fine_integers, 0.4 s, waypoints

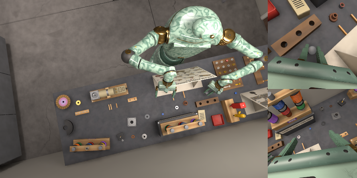R 531 -197 274, 63 1 -77, 1 -100 0, 110. L 477 209 55, 41 -33 -85, -61 -79 0, 26. Base. Camera 627 -421 1405, -12 0 -99, -3 100 1
53145,-19728,27353,-29522,-124,-10546,10994,47688,20873,5478,27044,-9260,7697,2602,0,0,0

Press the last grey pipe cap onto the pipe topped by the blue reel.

53160,-19737,27345,-29523,-124,-10539,10994,51887,20983,19744,28887,-4243,9389,23,-3,12,2
